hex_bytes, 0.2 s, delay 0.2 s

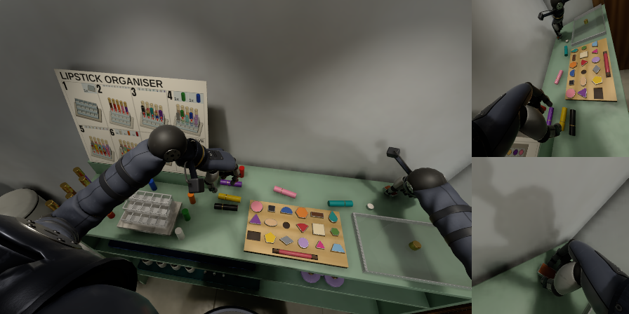R 527 620 396, -10 97 20, 90 0 44, 11, tips 15 28 124, 15 64 125, 7 44 70, -10 40 62, -21 39 56. L -33 495 331, 0 100 0, -89 0 -45, 24, tips 15 -20 124, 15 -74 125, 6 -44 74, -10 -40 66, -22 -39 59. Base. Camera 642, 0 75 66, 100 0 0

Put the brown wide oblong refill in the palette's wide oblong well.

8875E97DB8447F96D0FFF8008008008008008008018017E87FA8067F27FF8087F3800800800800800800BF8800800800800800800800800800800800800800800800800800800
